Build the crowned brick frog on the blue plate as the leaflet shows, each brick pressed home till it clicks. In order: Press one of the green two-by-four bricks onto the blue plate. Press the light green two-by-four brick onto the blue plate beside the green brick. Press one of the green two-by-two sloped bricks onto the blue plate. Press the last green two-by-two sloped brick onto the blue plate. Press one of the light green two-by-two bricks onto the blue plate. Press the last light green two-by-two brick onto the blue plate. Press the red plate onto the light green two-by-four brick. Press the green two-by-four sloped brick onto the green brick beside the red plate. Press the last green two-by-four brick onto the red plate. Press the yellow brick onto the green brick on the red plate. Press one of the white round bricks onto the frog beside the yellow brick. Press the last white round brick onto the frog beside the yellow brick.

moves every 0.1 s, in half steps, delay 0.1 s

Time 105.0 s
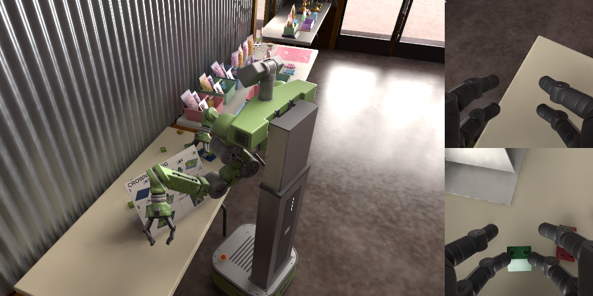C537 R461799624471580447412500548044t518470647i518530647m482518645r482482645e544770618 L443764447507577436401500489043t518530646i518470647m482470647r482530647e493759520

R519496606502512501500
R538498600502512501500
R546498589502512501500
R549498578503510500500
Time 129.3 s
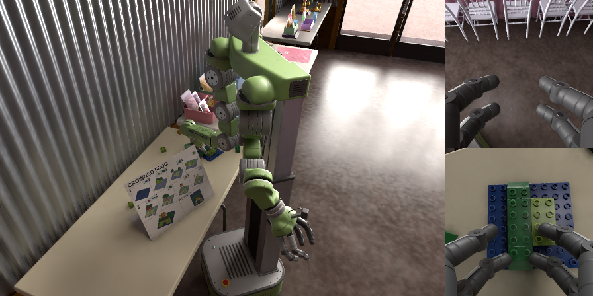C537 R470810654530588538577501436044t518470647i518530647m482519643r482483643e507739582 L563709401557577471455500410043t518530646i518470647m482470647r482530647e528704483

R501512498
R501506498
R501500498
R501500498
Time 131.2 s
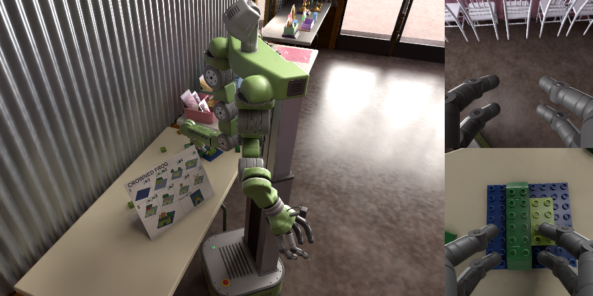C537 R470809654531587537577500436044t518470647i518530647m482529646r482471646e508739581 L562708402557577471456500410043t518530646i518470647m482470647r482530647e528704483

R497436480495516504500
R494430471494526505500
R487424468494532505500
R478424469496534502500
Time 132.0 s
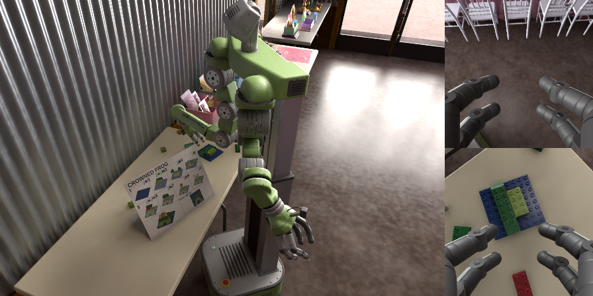C537 R461784642538589523551501414044t518470647i518530647m482529646r482471646e502737588 L562708402557577471456500410043t518530646i518470647m482470647r482530647e528704483

R424508428498536499500
R430510426497536500500
R435510430499534502500
R440510433499532502500
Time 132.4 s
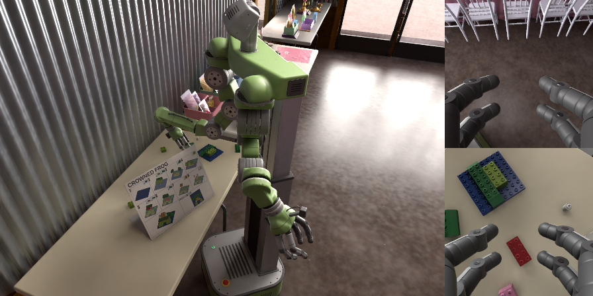C537 R443785625545589512524500403044t518470647i518530647m482529646r482471646e486727594 L562708402557577471456500410043t518530646i518470647m482470647r482530647e528704483

R447510441499530502500
R454510448498526503500
R460508453498522503500
R467506458499520502500
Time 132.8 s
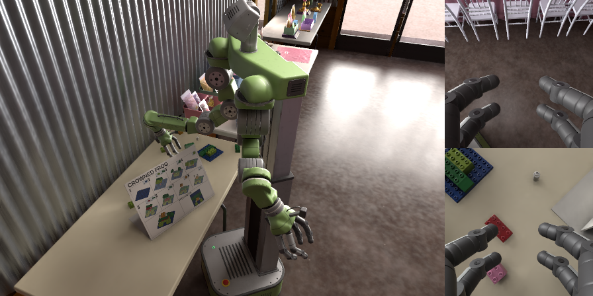C537 R433787614546589504506501400044t518470647i518530647m482529646r482471646e479723595 L562708402557577471456500410043t518530646i518470647m482470647r482530647e528704483

R473504465499516502500
R480504473499512502500
R488504479499510502500
R491502486499508502500
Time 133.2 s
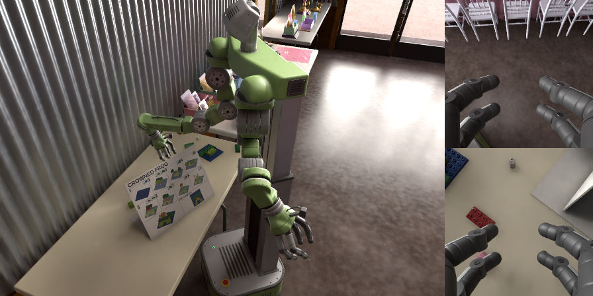C537 R427788606545589498494501400044t518470647i518530647m482529646r482471646e474721595 L562708402557577471456500410043t518530646i518470647m482470647r482530647e528704483

R496500492
Re497462500
Re499464502
hold
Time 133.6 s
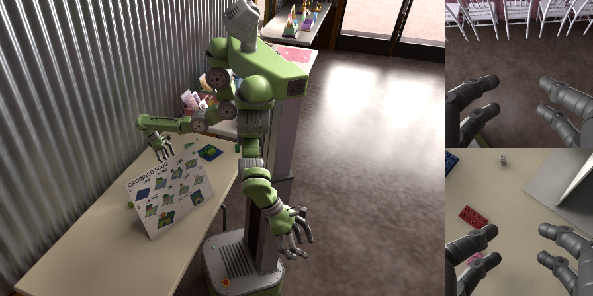C537 R425788604545589496491500400044t518470647i518530647m482529646r482471646e473721595 L562708402557577471456500410043t518530646i518470647m482470647r482530647e528704483

hold
Re497462500
Re497462500
R503498502
Re499462502
hold
R502500501e497464500
Re497464500
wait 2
B504502498
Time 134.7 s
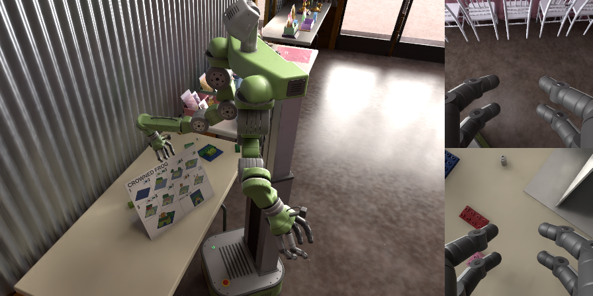C537 R425788604545589496491500400044t518470647i518530647m482529646r482471646e473721595 L562708402557577471456500410043t518530646i518470647m482470647r482530647e528704483

B514506491
B528512482
B538517476
B541519475
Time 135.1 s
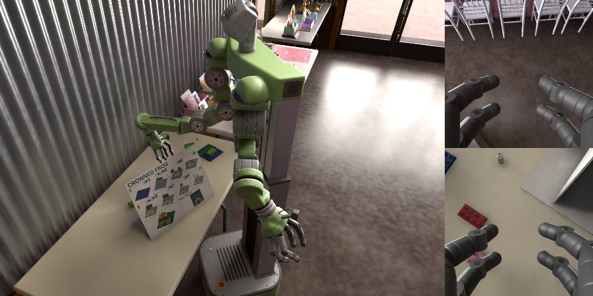C537 R421788602544590493486499401044t518470647i518530647m482529646r482471646e466721590 L549707395555577468451499413043t518530646i518470647m482470647r482530647e516704476

B536516478
B525511484
hold
hold
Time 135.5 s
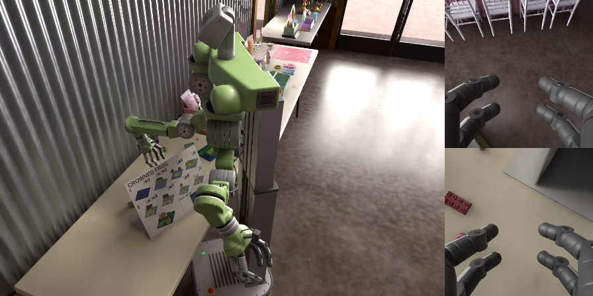C537 R411789597545589493482501402044t518470647i518530647m482529646r482471646e460721585 L528709382555576467447501415043t518530646i518470647m482470647r482530647e504704469

hold
hold
hold
hold
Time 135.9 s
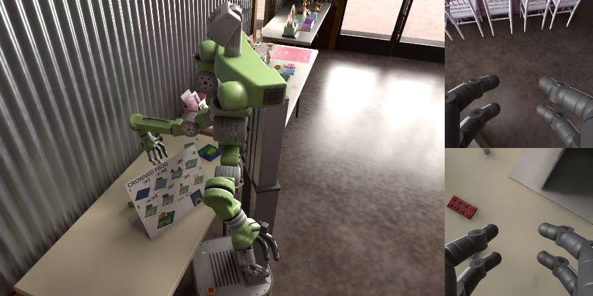C537 R416788600544590491482499402044t518470647i518530647m482529646r482471646e461721585 L534707386554577466448499415043t518530646i518470647m482470647r482530647e505704469

hold
hold
hold
hold
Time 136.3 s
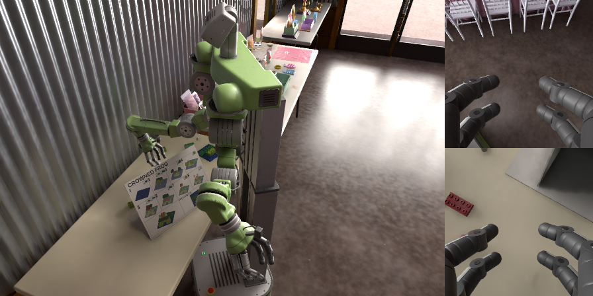C537 R413788598544589492482500402044t518470647i518530647m482529646r482471646e460721585 L530708384555577466447500415043t518530646i518470647m482470647r482530647e504704469

R495502484500508500500 L506498505
R479510457500516500500e481490496
R467514433500524500500e476488492
R461516419500530500500
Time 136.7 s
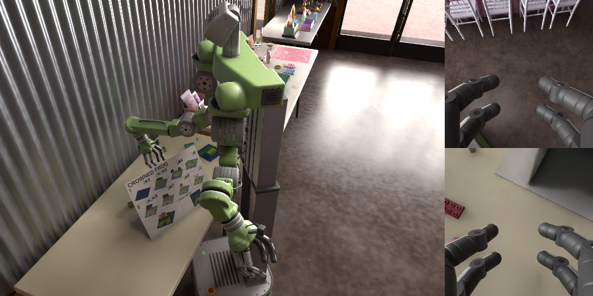C537 R411790593544589489474500403044t518470647i518530647m482529646r482471646e458720585 L532708385554577466447500415043t518530646i518470647m482470647r482530647e504704469

R457518411499534502500
R456520408499536502500
R458518409499536502500
R460518413497534500500
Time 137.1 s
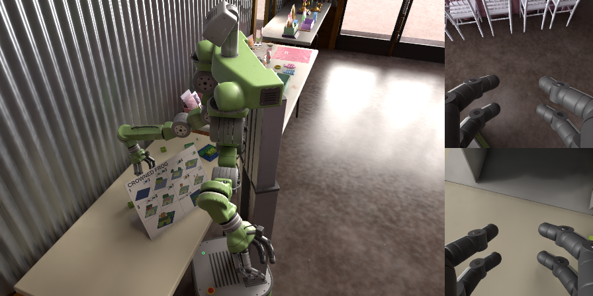C537 R401794573540589479451501413044t518470647i518530647m482529646r482471646e452719582 L531708384555577466447500415043t518530646i518470647m482470647r482530647e504703469

R461516419497532500500
R462514424497530500500
R467514433497528500500
R472512440496524499500
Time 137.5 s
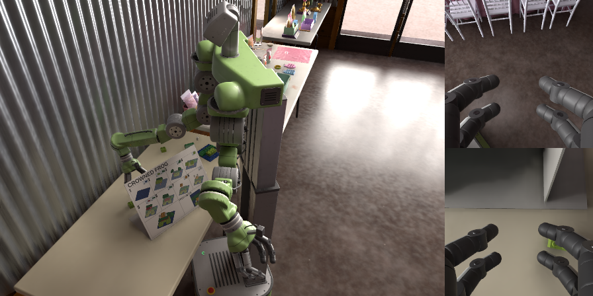C537 R392798554534589469431501427044t518470647i518530647m482529646r482471646e444718577 L531708385554577466447500415043t518530646i518470647m482470647r482530647e504703469

R476510448497520500500
R478508456497518500500
R483506465497516500500
R486504472499512502500
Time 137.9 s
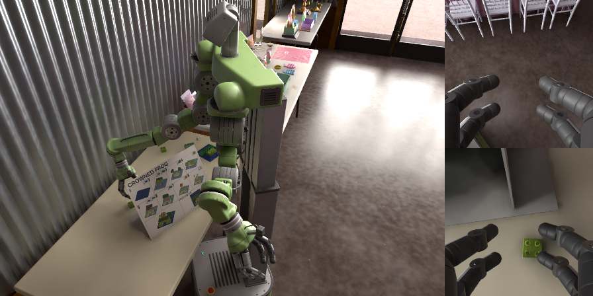C537 R387800544531588463423501436044t518470647i518530647m482529646r482471646e440717575 L531708385554577466447500415043t518530646i518470647m482470647r482530647e504703469

R491504478499508502500
R495502486499506502500
hold
R500500500
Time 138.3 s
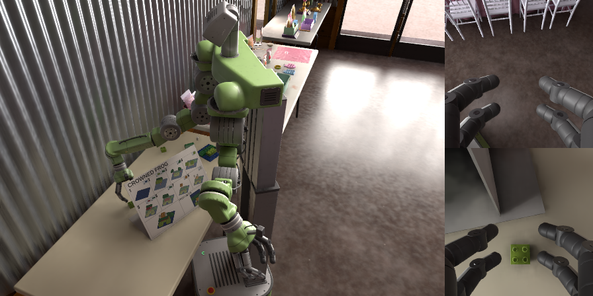C537 R385801540528588461419500441044t518470647i518530647m482529646r482471646e439717574 L531708385554577466447500415043t518530646i518470647m482470647r482530647e504703469

hold
hold
R500514503
R499532504500502500500
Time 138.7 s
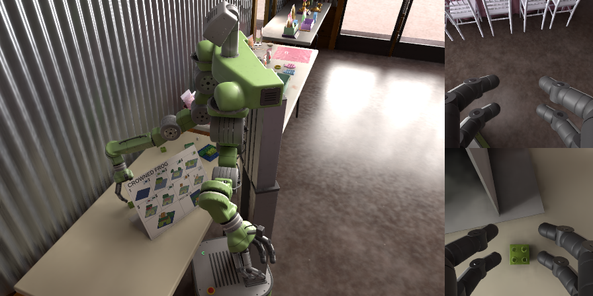C537 R385801540528588461419499441044t518470647i518530647m482529646r482471646e439717574 L531708385554577466447500415043t518530646i518470647m482470647r482530647e504703469

R500538503
R500534503e486510499
R502526501e490508500
R502518501e493504500
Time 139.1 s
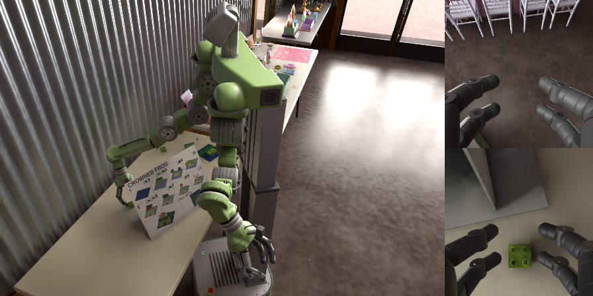C537 R385809540528588461419500441044t518470647i518530647m482529646r482471646e436719574 L531708385554577466448500415043t518530646i518470647m482470647r482530647e504704469

R502508501e496500499
Re497500500
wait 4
R500498500
hold
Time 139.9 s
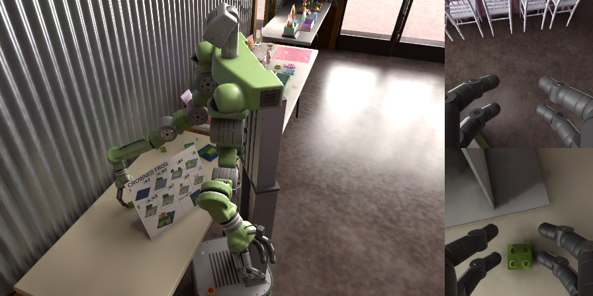C537 R385811540528588461419500441044t518470647i518530647m482529646r482471646e435719574 L531708385554577466447500415043t518530646i518470647m482470647r482530647e504704469

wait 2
Rm500493502r500507502
Rm500484496r500516496
Rm500484496r500516496
Rm500484495r500516495
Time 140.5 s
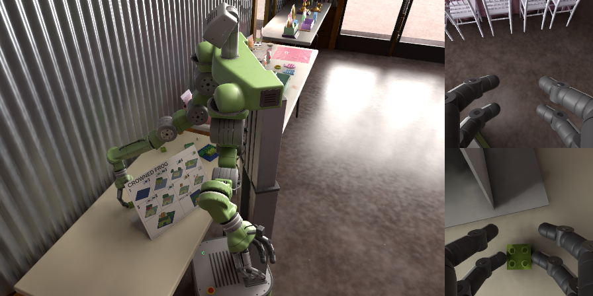C537 R385811540528588461419500441044t518470647i518530647m482519645r482481645e435719573 L531708385554577466447500415043t518530646i518470647m482470647r482530647e504704469

Rm500485494r500515494
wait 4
R502476501498502499500
R502450501498504499500
R503426500498510499500
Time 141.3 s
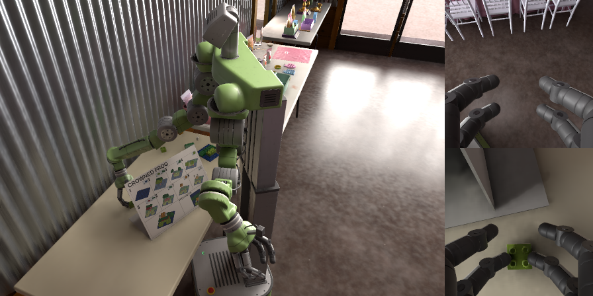C537 R385809540528588461419500442044t518470647i518530647m482517645r482483645e435719574 L531708385555577466447500415043t518530646i518470647m482470647r482530647e504704469

R504408498498516499500e540492507
R504396498497522498500
R504392498495524496500
R501392496495526496500
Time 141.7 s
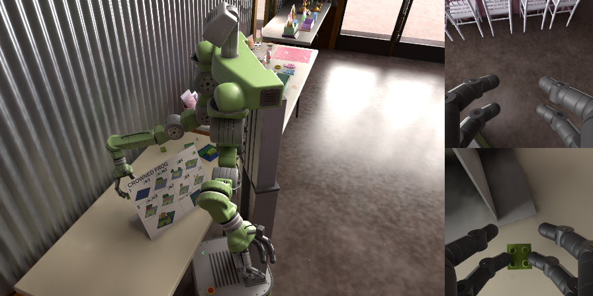C537 R385790540523587457413499451044t518470647i518530647m482517645r482483645e444717575 L531708385554577466448500415043t518530646i518470647m482470647r482530647e504704469

R498390493495530496500
R494392488495532496500
R490392483495532496500
R484396478497532498500
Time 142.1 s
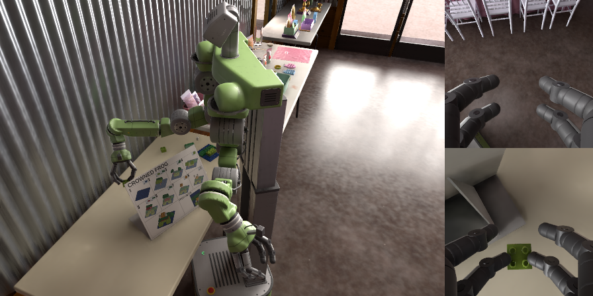C537 R384767538514585450404499472044t518470647i518530647m482517645r482483645e451710577 L531708385555577466447500415043t518530646i518470647m482470647r482530647e504704469

R480398473498532499500
R478402466498532499500e499478492
R476408462497532500500e494492488 Le500500497
R484418458498530499500e495496486
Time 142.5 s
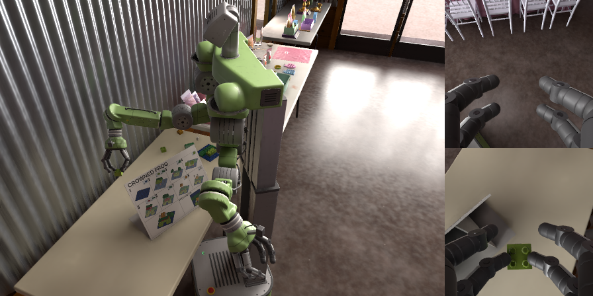C537 R379746532502585447400500495044t518470647i518530647m482517645r482483645e453703575 L531708385555577466448500415043t518530646i518470647m482470647r482530647e504704469

R495430454500530500500e499498484 Le500498500
R505444449501528498500e504500481
R512456450503524500500e506504482 Le500498500
R519466454502520501500e507506483
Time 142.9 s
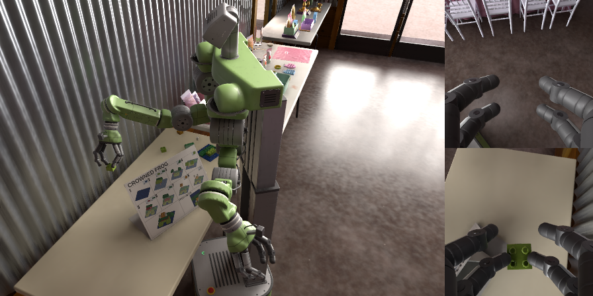C537 R377729520490585449402500520044t518470647i518530647m482517645r482483645e453703571 L531708385554577466447500415043t518530646i518470647m482470647r482530647e504704469

R521474458500516500500e509506484 Le500500500
R520482463501514498500
R517488470501510498500
R514492478500508500500
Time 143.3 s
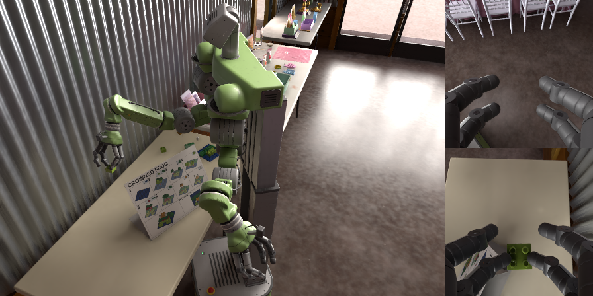C537 R380725512484586451405500530044t518470647i518530647m482517645r482483645e455703568 L531708384554577466448500415043t518530646i518470647m482470647r482530647e504704469

R512494484500506500500
Re501506496 Le500498500
R504498501
hold
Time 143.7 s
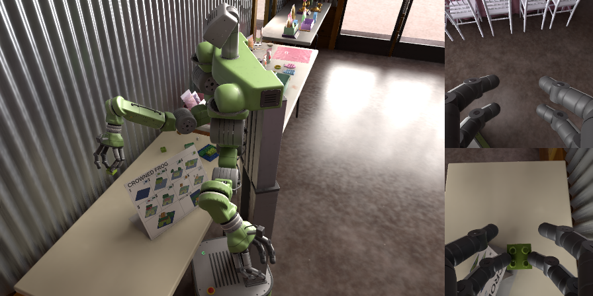C537 R382724508483586453406500535044t518470647i518530647m482517645r482483645e456704567 L531708384554577466447500415043t518530646i518470647m482470647r482530647e504704469

hold
hold
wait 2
R503498502
hold
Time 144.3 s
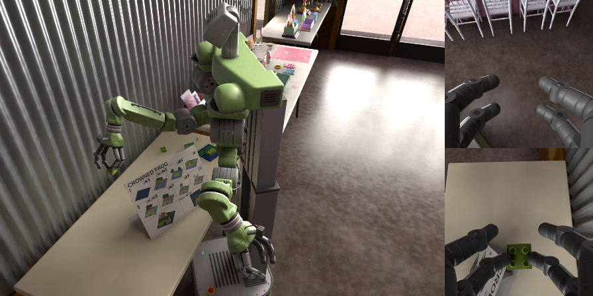C537 R382724508483586452406500534044t518470647i518530647m482517645r482483645e456704567 L531708384554577466447500415043t518530646i518470647m482470647r482530647e504704469

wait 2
B499499496
B495497486
B489495470
R504498508 B482492455
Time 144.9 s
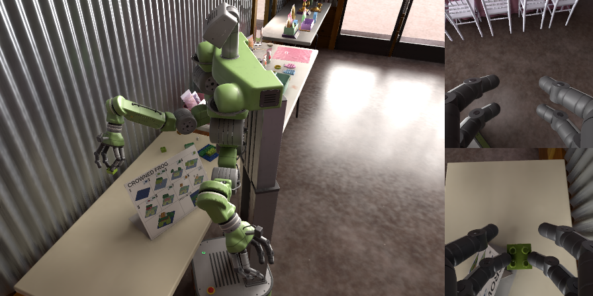C537 R382724510482586453407500536044t518470647i518530647m482517645r482483645e457704569 L529709384554577465446500416043t518530646i518470647m482470647r482530647e504704470

B477490443
B473489434
B471488429
B472488429
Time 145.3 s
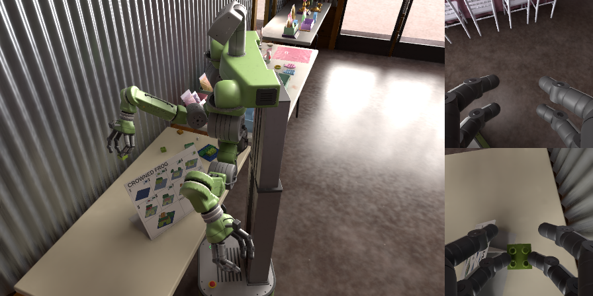C537 R390724543473586457415500553044t518470647i518530647m482517645r482483645e477704588 L510708392546577456431500427043t518530646i518470647m482470647r482530647e501704481

B473488431
B475490437
B480491448
B485494462
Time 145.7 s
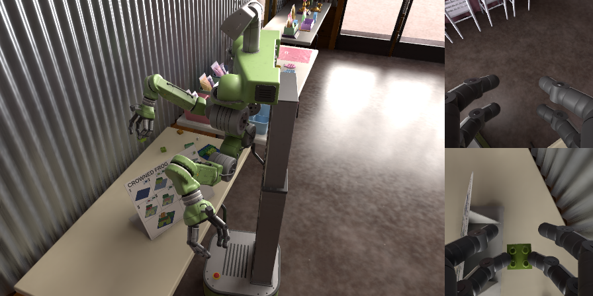C537 R402724571466586462426500567044t518470647i518530647m482517645r482483645e492704598 L494708401538577448420500441043t518530646i518470647m482470647r482530647e500704489

B491496477
B496498490
B499496491
B498493482
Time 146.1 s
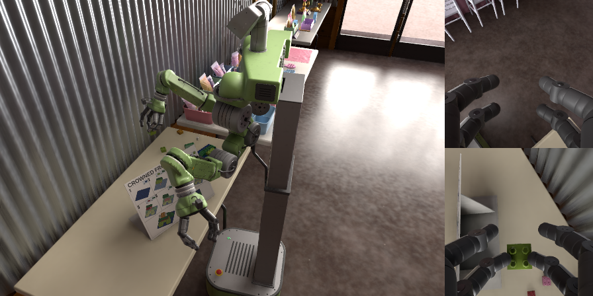C537 R410724583463586465431500573044t518470647i518530647m482517645r482483645e501704603 L488708406533577445415499447043t518530646i518470647m482470647r482530647e500704493

B496488469
L506494509 B494483457
B492478448
B490475439
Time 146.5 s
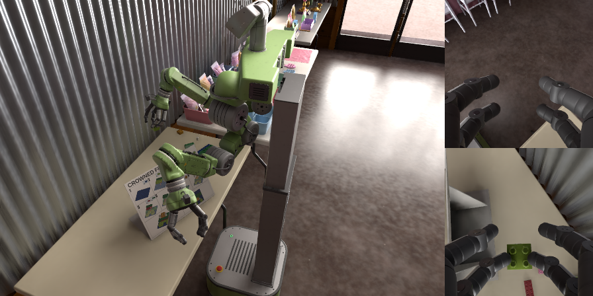C537 R414724597461586469438500578044t518470647i518530647m482517645r482483645e508704610 L477709414529577443411500455043t518530646i518470647m482470647r482530647e499704501

B488472432
B488470426
B487469423
B487470421
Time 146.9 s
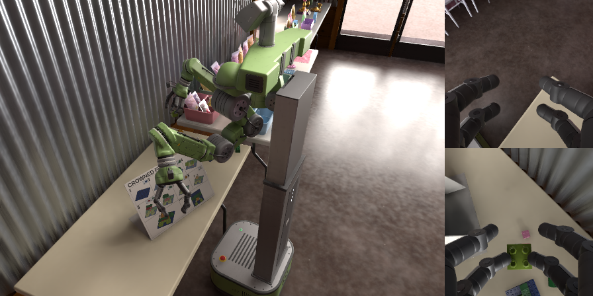C537 R438724636454586478457500590044t518470647i518530647m482517645r482483645e535704628 L458708443515577438403500476043t518530646i518470647m482470647r482530647e498704525

B487470422
B487470423
B488471428
B489473433
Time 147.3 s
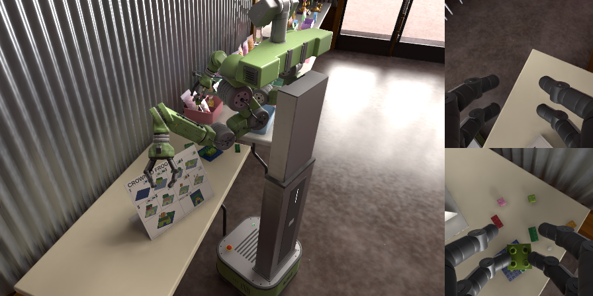C537 R465724664451586488476500597044t518470647i518530647m482517645r482483645e555704636 L445708472503577436400500496043t518530646i518470647m482470647r482530647e500704541

B491477441
B493481450
B494484460
B496488472
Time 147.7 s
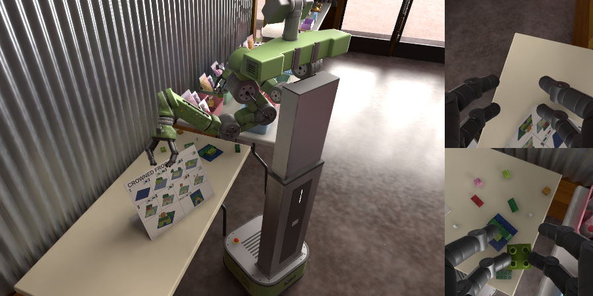C537 R497724686449586497495500600044t518470647i518530647m482517645r482483645e580704641 L440708501490577437401500516043t518530646i518470647m482470647r482530647e507704559

B498494484
hold
R498498496501500498500
hold
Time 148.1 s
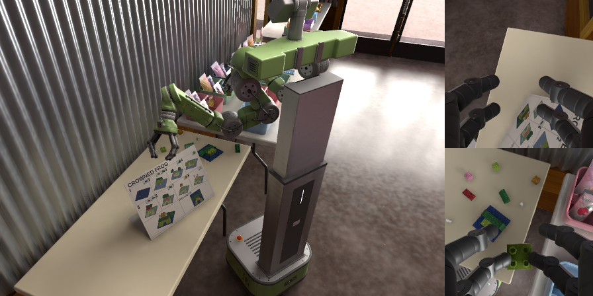C537 R504724690449586500500500600044t518470647i518530647m482517645r482483645e584704641 L439708508487577437402500520043t518530646i518470647m482470647r482530647e508704562

R500498497
hold
hold
hold
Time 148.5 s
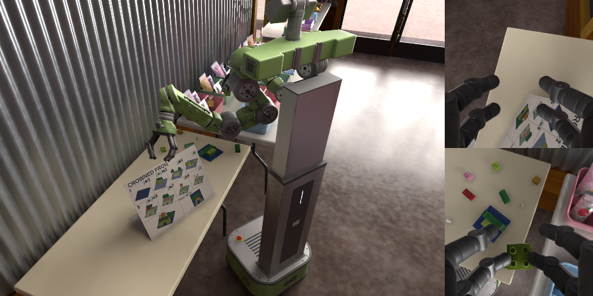C537 R502724690450587500499500600044t518470647i518530647m482517645r482483645e584704641 L438708507487577437402500520043t518530646i518470647m482470647r482530647e508704562

hold
R501500498
hold
hold
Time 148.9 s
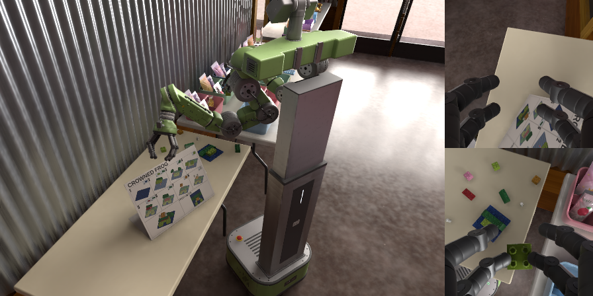C537 R503724690450586500499500600044t518470647i518530647m482517645r482483645e584704641 L439708507487577437402500520043t518530646i518470647m482470647r482530647e508704562

R503504500e500508500 L504506498e500508500
R504516498e500518500 L504516498e500518500
R504528498e500528500 L503528500e500530500
R503536500e500536500 L503536500e500538500
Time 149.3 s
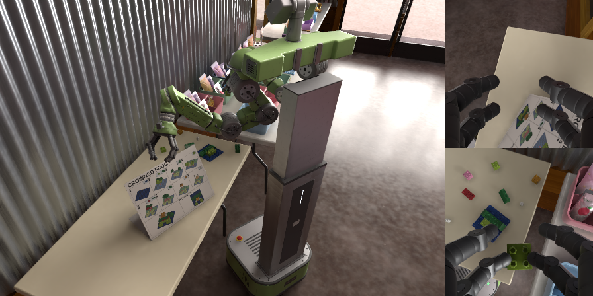C537 R503726690450586500499500600044t518470647i518530647m482517645r482483645e584706641 L439710507487577437402500520043t518530646i518470647m482470647r482530647e508706562

R502544501e500544500 L503544500e502544501
R503552500e501550498 L503552500e504550501
R503552500e501550498 L503552500e502550501
R504548498e501548498 L504548498e500548500
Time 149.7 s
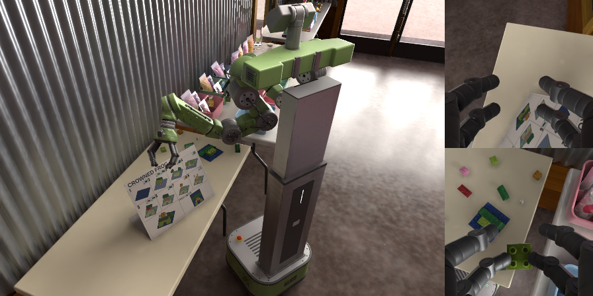C537 R503737690450586500499500600044t518470647i518530647m482517645r482483645e584718641 L439722507487577437402500520043t518530646i518470647m482470647r482530647e509718562

R504542498e500544500 L504542498e500544500
R503542500e500544500 L503542500e500544500
R503542500e499542502 L503542500e500542500
R503544500e500544500 L503544500e500544500
